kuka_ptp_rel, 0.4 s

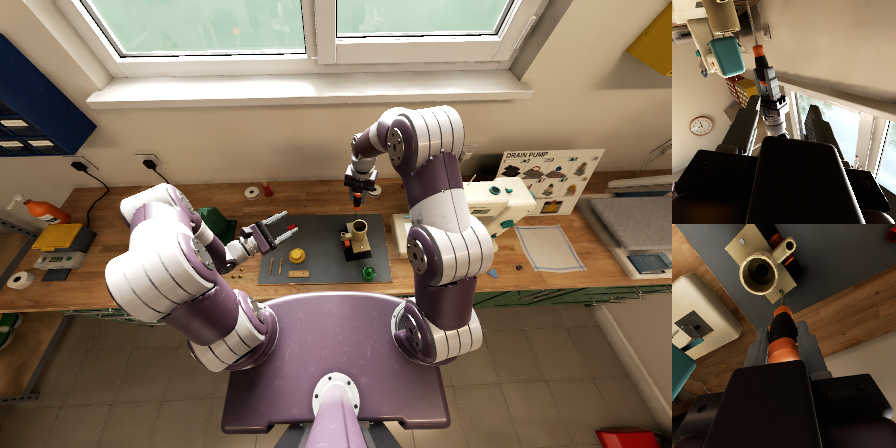R joints -13 34 13 90 0 42 -150, 493 -87 266, 2 1 -100, 30 96 1, 31. L joints 34 23 72 88 -87 -86 157, 394 146 263, 60 -80 -7, 76 54 35, 54. Torso joints 888. Base. Camera 11 0 889, 52 -1 -86, -2 -100 0

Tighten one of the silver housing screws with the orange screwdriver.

R: PTP_REL {A1 0.52, A2 0.57, A3 0.57, A4 0.08, A5 0.02, A6 -1.22, A7 -0.54}
R: GRIP(0.4)
